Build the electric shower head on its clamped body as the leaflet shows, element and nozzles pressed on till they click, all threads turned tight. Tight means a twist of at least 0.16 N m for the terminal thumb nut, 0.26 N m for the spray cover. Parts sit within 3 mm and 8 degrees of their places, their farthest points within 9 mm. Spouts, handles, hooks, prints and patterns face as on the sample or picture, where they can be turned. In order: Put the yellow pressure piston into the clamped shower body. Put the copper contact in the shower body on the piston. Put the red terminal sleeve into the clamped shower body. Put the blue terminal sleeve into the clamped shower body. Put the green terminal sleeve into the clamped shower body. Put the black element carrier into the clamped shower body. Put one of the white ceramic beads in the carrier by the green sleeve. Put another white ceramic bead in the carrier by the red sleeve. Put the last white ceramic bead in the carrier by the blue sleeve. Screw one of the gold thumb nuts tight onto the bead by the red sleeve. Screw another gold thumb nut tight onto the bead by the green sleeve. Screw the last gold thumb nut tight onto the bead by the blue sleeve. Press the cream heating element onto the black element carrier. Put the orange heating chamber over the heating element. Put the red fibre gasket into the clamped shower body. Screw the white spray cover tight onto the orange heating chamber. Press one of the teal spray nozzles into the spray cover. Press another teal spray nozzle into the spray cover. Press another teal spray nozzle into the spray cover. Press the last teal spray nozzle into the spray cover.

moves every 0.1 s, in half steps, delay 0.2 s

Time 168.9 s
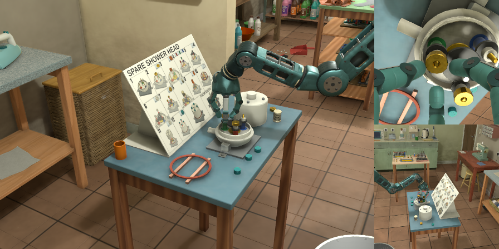C529 R528663562499600501581501442029t500477652i520512653m481511652e605623541

R514504536t500502500
R487502507t500506499
R479498493i501500500m499500500
hold
Rt500499500
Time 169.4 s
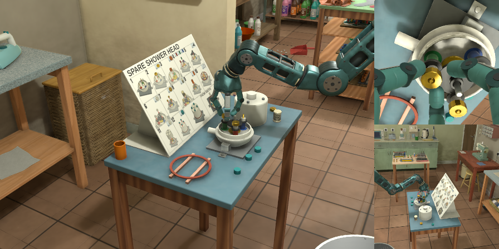C529 R528663567500600500581500442028t500478653i519511652m481511652e605623544

hold
hold
hold
hold
R500500500
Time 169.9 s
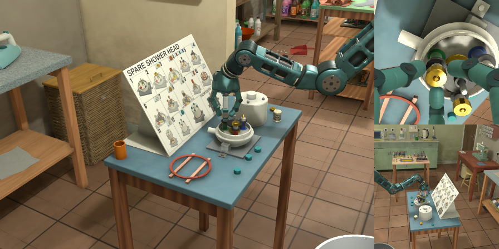C529 R528663567500600500581500442029t500477653i520511652m480511652e605623544

hold
hold
R484500512
R470500513
R485498485
